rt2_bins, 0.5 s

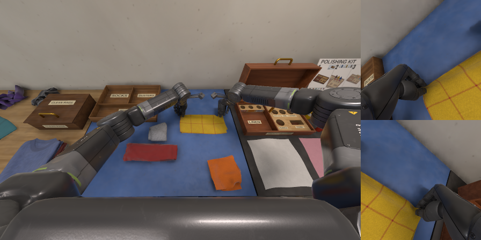R 533 -250 24, -30 1 -95, 95 -1 -30, 0, tips 14 36 126, 19 51 126, 3 52 127, -12 47 122, -28 49 109. L 533 -17 23, -30 0 -95, -95 -1 30, 0, tips 16 -39 125, 23 -52 126, 4 -49 125, -13 -47 122, -28 -49 109. Base. Head 0 54. Camera 68 -2 623, 57 0 -82, 0 -100 0

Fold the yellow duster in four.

0 130 128 127 127 128 128 255 127 121 131 129 134 130 127 133 130 127 132 128 127 132 129 129 128 127 128 129 128 255 128 128 128 128 128 128 128 128 128 128 128 128 128 128 128 128 128 128 128 128
